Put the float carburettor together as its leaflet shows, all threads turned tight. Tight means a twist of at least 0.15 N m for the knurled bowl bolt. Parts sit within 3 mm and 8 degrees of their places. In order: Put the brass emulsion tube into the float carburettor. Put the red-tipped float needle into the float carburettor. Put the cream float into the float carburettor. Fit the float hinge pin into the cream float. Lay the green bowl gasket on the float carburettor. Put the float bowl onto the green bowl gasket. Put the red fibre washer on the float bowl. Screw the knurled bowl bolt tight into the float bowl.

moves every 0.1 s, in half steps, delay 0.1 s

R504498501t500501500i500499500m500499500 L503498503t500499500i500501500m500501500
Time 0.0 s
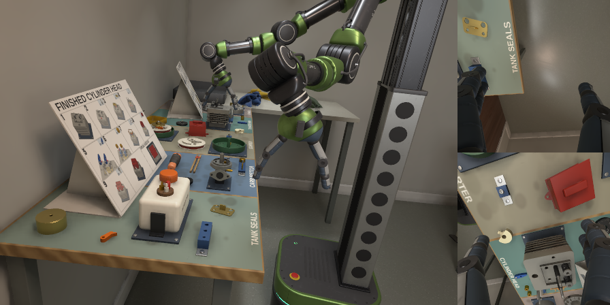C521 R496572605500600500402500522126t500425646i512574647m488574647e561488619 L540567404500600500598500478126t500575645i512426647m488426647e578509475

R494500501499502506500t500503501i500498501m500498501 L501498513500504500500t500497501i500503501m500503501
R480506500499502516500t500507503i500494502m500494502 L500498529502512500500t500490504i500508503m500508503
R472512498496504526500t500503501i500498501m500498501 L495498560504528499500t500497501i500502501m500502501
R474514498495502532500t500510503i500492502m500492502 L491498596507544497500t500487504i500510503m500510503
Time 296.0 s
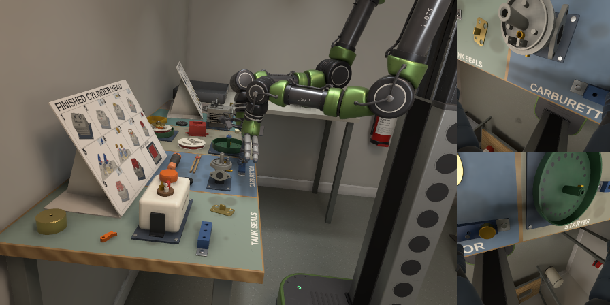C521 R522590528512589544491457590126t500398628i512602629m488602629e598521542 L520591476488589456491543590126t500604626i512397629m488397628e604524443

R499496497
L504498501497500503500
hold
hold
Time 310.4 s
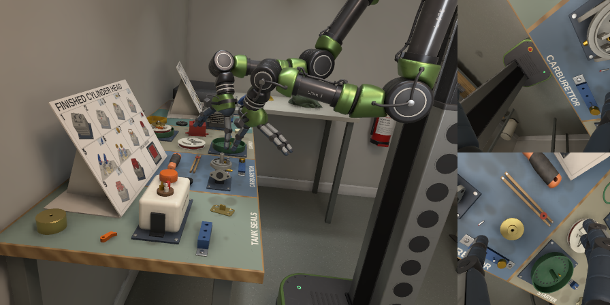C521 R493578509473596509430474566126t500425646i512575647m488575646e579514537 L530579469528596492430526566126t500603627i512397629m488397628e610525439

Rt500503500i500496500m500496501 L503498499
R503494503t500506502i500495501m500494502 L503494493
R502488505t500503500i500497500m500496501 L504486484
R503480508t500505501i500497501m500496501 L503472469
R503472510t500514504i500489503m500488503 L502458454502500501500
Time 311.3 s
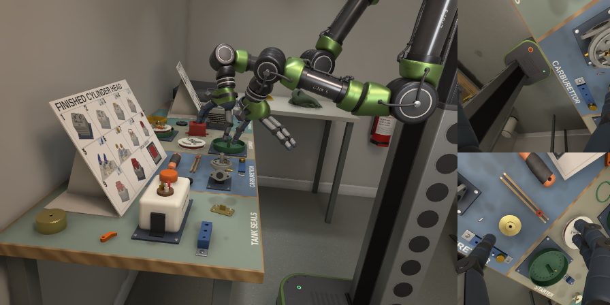C521 R493573511472596509429474566114t500434646i512565647m488565647e580514538 L529570460527596498428522566126t500603627i512397629m488397628e612525438

R508488495501482498500t500503499i500496499m500496499 L439456434553486507500
R508494490501478498500t500504500i500496500m500496500 L434462432559484507500
R509498488503476499500t500505500i500495500m500495500 L431464429561482508500
R511500487503476499500t500505500i500495500m500495500 L431466429564482507500
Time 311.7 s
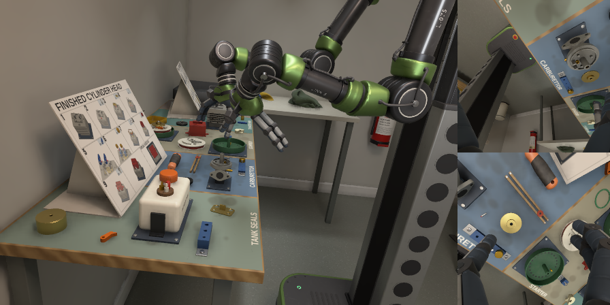C521 R494571510472596506423474559107t500437645i512561647m488561647e580514537 L520563451523594526423501564126t500603627i512397629m488397628e606524437

R511500487502476501500t500505500i500495500m500495500 L432466431562484506500
R513500488502476501500t500505500i500495500m500495500 L437470435559484507500
R512502490501476503500t500505500i500495500m500495500 L447474448547488505500
R511502489500476504500t500505500i500495500m500495500 L462480460537490503500
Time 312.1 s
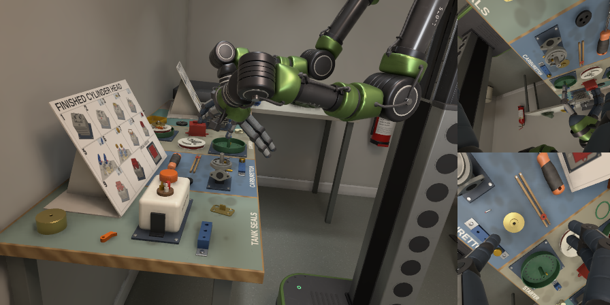C521 R495571508472596504416473548095t500443645i512555647m488554647e580514537 L509558441516581557418479554126t500603627i512397629m488397628e596523431

R511502489500474506500t500505500i500495500m500495500 L479486477
R512500490500474506500t500505500i500495500m500495500 L491492490
R512500490499474508500t500505500i500495500m500495500
R512500490499476508500t500505500i500495500m500495500
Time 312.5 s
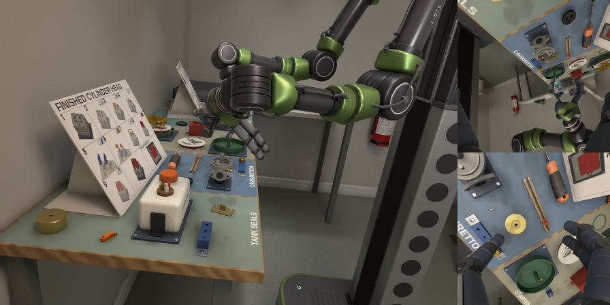C521 R496572506469595500411471536083t500449645i512550647m488549646e581515536 L505556437514573567417472548126t500603627i512397629m488397628e591521427

R511502489499476508500t500505500i500495500m500495499
R511502489501476509500t500505500m500496500
R511502489501476509500t500517498i500487499m500487499
R511500489501476509500t500505494i500495494m500495493
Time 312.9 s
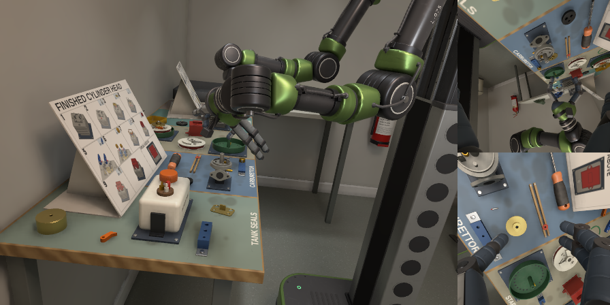C521 R498572504465594496409467525071t500455645i512544646m488543646e584516536 L505556437514573567417472548126t500603627i512397629m488397628e591521427

R511500489501476509500t500502493i500497493
R512500490502474507500t500498493i500500493m500501493
R512502490502474507500t500502493i500498493m500498493
R512502490502476505500t500504499i500497499m500497499
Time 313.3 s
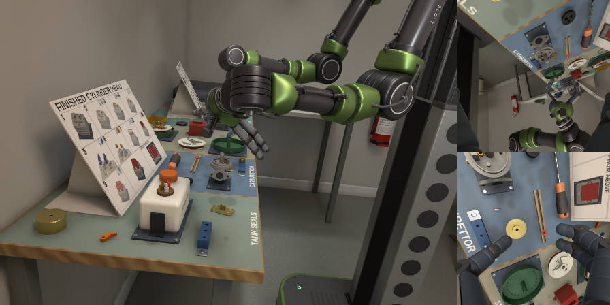C521 R499572502462592491408463512059t500462638i512537639m488537638e586517536 L505556437514573567417472548126t500603627i512397629m488397628e591521427

R511502489504476506500t500514496i500490498m500490498
R511502489504476506500t500504494i500496494m500496495
R511502489504476506500m500498494
R511502489504476506500t500497496i500501495m500501496
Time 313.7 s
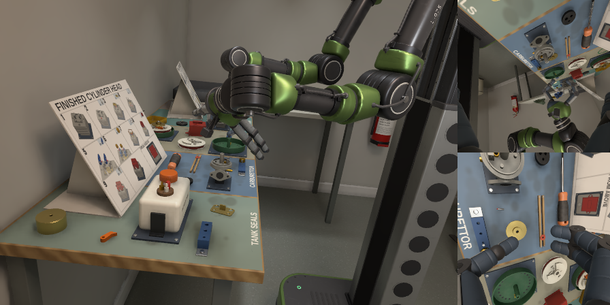C521 R500573500460591488408460499042t500470632i512530634m488529633e588517536 L505556437514573567417472548126t500603627i512397629m488397628e591521427

R511504489502476505500t500503498i500498498m500499498
R511504489503476503500t500505500i500495500m500494500
R511506489503476503500t500505500i500495500m500495500
R510506491506476502500t500505500i500495500m500495500
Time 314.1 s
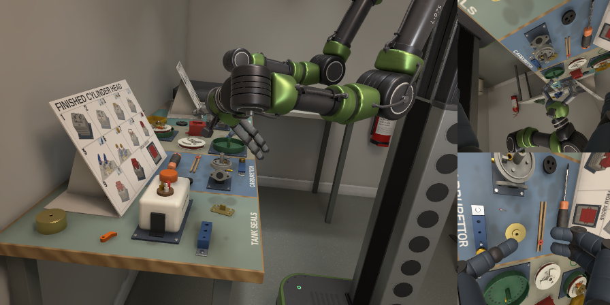C521 R501573498460590484410458487039t500472629i512528631m488527631e589518535 L505556437514573567417472548126t500603627i512397629m488397628e591521427

R510506491506476502500t500505500i500495500m500495500
R510506491506476502500t500505500i500495500m500495500
R508506490506476502500t500505500i500495500m500495500
R508506490506476502500t500505500i500495500m500495500
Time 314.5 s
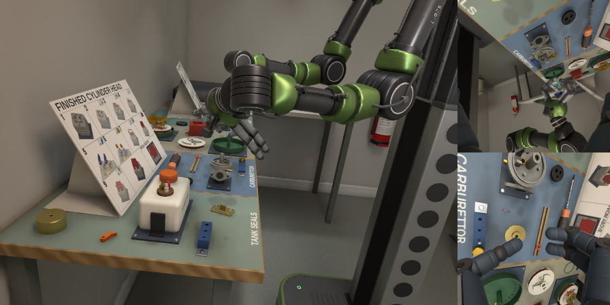C521 R503575496461590482413457475027t500478629i512522631m488522631e589518535 L505556437514573567417472548126t500603627i512397629m488397628e591521427

R507506492506476500500t500505500i500495500m500495500
R508508490507476498500t500505500i500495500m500495500
R510514491508476497500t500504500i500495500m500495500
R511520489507476494500t500505497i500496498m500496498
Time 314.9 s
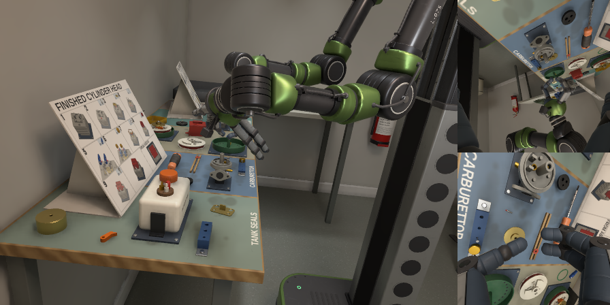C521 R504576494463591480417459462016t500484629i512516631m488516631e589518534 L505556437514573567417472548126t500603627i512397629m488397628e591521427

R508530490509480488500t500509495i500493497m500493497
R506538489510484485500t500501500i500499500m500499500
R505538491511490483500t500502500i500498500m500498500
R504532495508496484500t500496503i500502502m500502502
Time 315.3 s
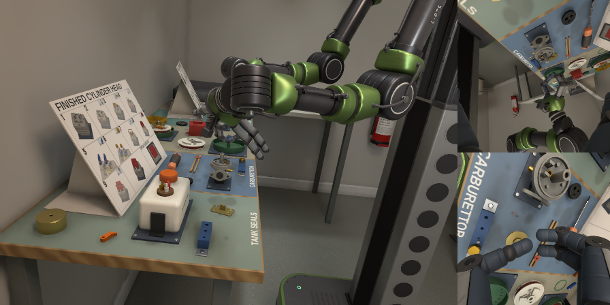C521 R505580492470593481420464453004t500490626i512511629m488511629e586516531 L505556437514573567417472548126t500603627i512397629m488397628e591521427

R503522499t500497502
R502510501502500494500
Rm500501500
hold
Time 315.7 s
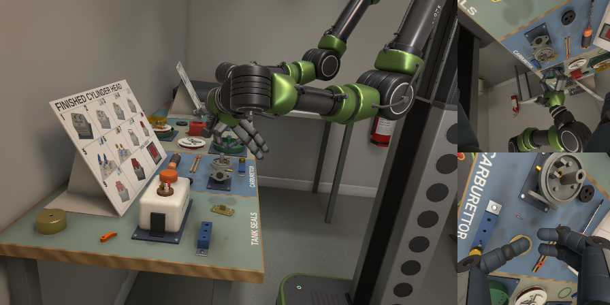C521 R505585492477596484418472450010t500486629i512513631m488513631e581513529 L505556437514573567417472548126t500603627i512397629m488397628e591521427

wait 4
L501498503
hold
hold
R504504501 L503502503
R504516501e496516499 L503516503e498518499
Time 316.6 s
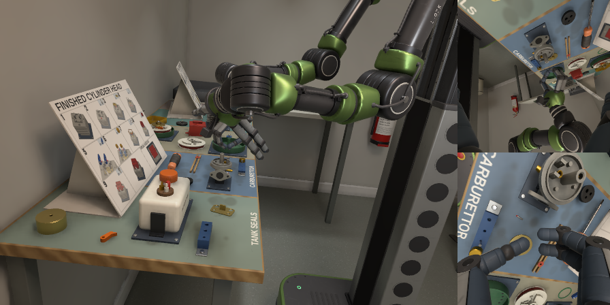C521 R505585492477596484418472450010t500486629i512513631m488513631e581513529 L505556437514573567417472548126t500603627i512397629m488397628e591521427

R504536501e496534499 L503534503e498536499
R501552503e494550498 L501554503e498552499
R501562503e494556498 L502562501e498558499
R501562503e494556498 L502562501e498558499
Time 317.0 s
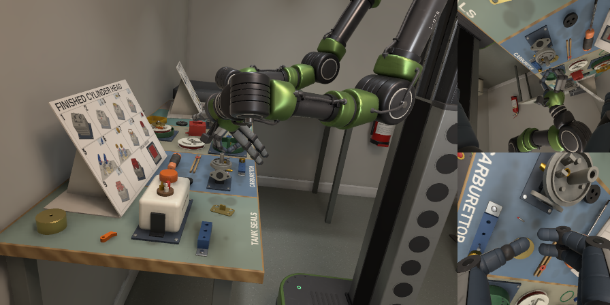C521 R505589492477596484418472450010t500486629i512513631m488513631e581517529 L505561438514573567417472548126t500603627i512397629m488397628e591525427

R502552501e498556499 L502550501e498558499
R504532501e498542499 L504532501e498542499
hold
hold
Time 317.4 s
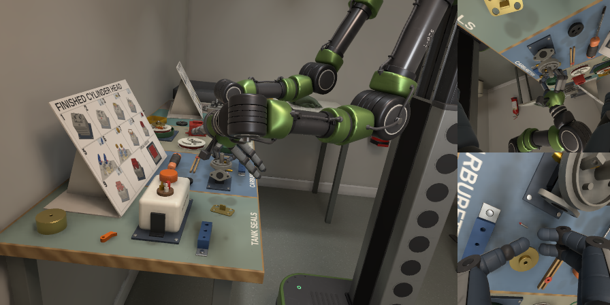C521 R505598492477596484418472450010t500486629i512513631m488513631e581526529 L505569437514573567417472548126t500603627i512397629m488397628e591534427

hold
L501500503
hold
hold
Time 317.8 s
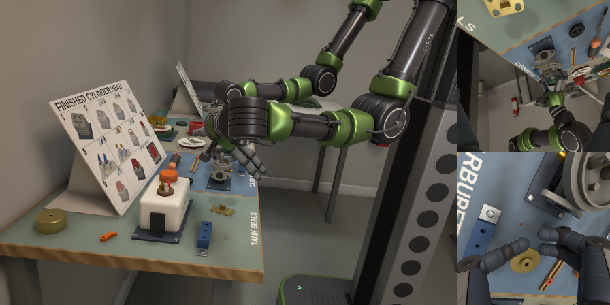C521 R505598492477596484418472450010t500486629i512513631m488513631e581527529 L505570438514573567417472548126t500603627i512397629m488397628e591535427

R501502503501500496500
R501508503503500493500
R499516502508500486500
R499524502510500480500
